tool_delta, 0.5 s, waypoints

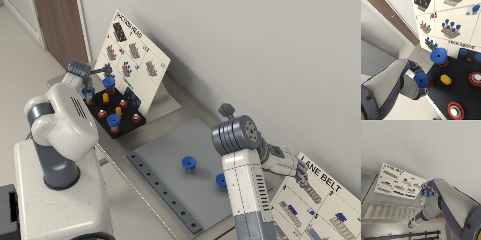R 180 926 737, 0 100 0, 96 0 28, 96, tips 15 -12 123, 21 106 124, 4 106 125, -13 107 122, -28 104 102. L -396 1342 1522, 0 100 0, 21 0 -98, 39, tips 18 -20 124, 24 -74 125, 6 -75 125, -10 -43 56, -22 -42 51. Base. Camera 1445, -2 70 71, 100 3 0

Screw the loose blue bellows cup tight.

R500500500t500500500 L497500500500500501521t498512500i499489500m500490500r500500503l501501503 B500500500
